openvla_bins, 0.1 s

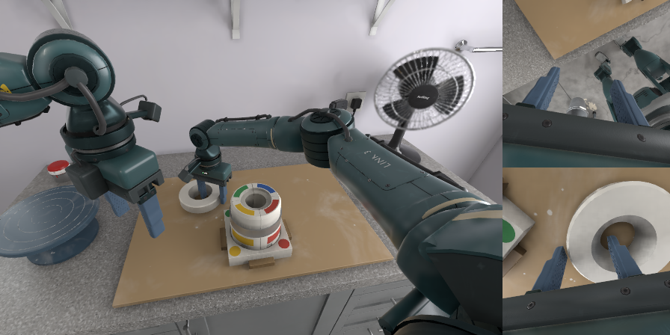R -113 87 691, 0 81 59, -94 -21 28, 56. L -169 73 342, 0 81 59, 86 30 -40, 69. Base. Camera 518, 0 -80 -59

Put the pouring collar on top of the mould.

128 129 128 128 128 128 129 128 128 128 128 128 128 160 128 128 128
